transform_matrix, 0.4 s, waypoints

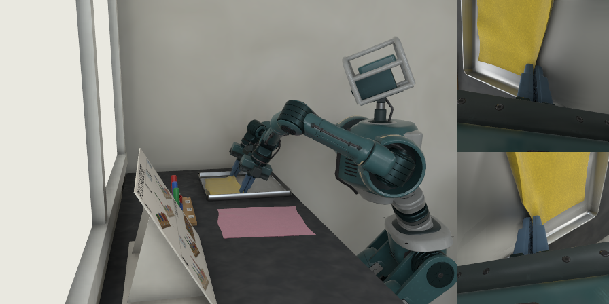R 511 -344 876, 44 -4 -89, 89 16 43, 3. L 472 -121 873, 44 -11 -89, -89 -16 -42, 3. Base. Camera 475 1543 1357, 3 -98 -20, -100 -3 -1
right matrix: -0.127 0.887 0.445 0.511 0.987 0.159 -0.037 -0.344 -0.103 0.434 -0.895 0.876; gripper: 0.003
left matrix: 0.092 -0.893 0.441 0.472 -0.981 -0.157 -0.114 -0.121 0.171 -0.422 -0.890 0.873; gripper: 0.003
base: 0.000 0.000 0.000

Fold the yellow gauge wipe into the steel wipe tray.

right matrix: -0.126 0.886 0.446 0.511 0.987 0.159 -0.037 -0.344 -0.103 0.435 -0.894 0.876; gripper: 0.021
left matrix: 0.091 -0.893 0.441 0.472 -0.981 -0.157 -0.114 -0.121 0.171 -0.422 -0.890 0.874; gripper: 0.022
